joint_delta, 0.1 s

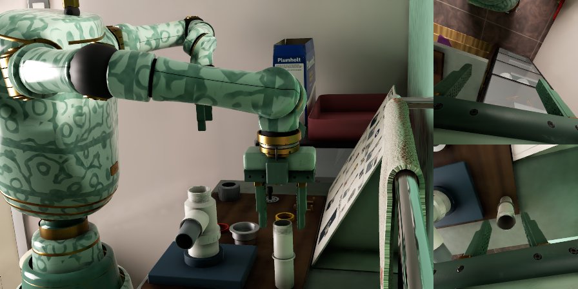R joints 110 49 -115 57 -103 94 -108, 593 -462 133, 0 0 -100, 100 -9 0, 52. L joints 104 53 -95 135 123 -105 115, 364 191 153, 0 0 -100, 0 100 0, 110. Torso joints 269. Base. Camera 634 -1375 514, -15 95 -26, 99 14 -6

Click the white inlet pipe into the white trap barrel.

R459496511491508461513500 B500500500
